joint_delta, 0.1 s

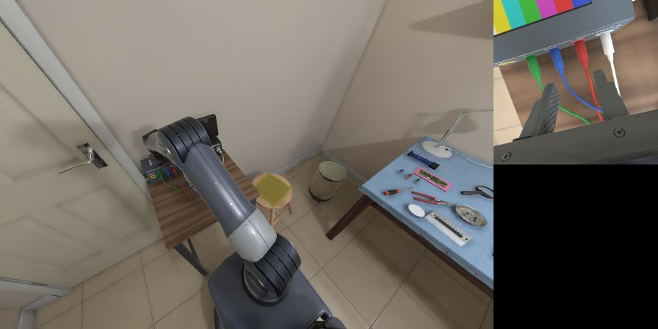R joints -13 57 56 -5 51 16, 695 136 119, 28 0 -96, 0 -100 0, 41. Torso joints 518. Base. Camera 9 111 743, 57 -37 -73, -54 -84 0

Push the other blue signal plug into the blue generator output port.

R518428574508499478535 B500500500
